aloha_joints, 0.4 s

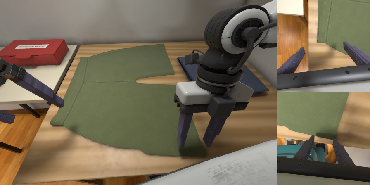R joints 136 55 -124 140 -50 77 -97, 205 -191 837, -31 7 -95, -22 -98 0, 62. L joints 98 60 -74 123 105 -94 65, 382 200 889, 12 -19 -98, -3 -98 19, 128. Torso joints 196. Base. Head -16 50. Camera 144 -21 1160, 62 -18 -77, -27 -96 0
[1.709, 1.055, -1.289, 2.150, 1.829, -1.644, 1.127, 1.00, 2.375, 0.962, -2.162, 2.446, -0.873, 1.348, -1.700, 0.48, 0.196, 0.000, 0.000, 0.000, -0.278, 0.872]

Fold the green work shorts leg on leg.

[1.885, 0.894, -1.460, 2.199, 1.756, -1.628, 1.264, 1.00, 2.375, 0.964, -2.162, 2.445, -0.872, 1.348, -1.701, 0.48, 0.195, 0.000, 0.000, 0.000, -0.278, 0.872]
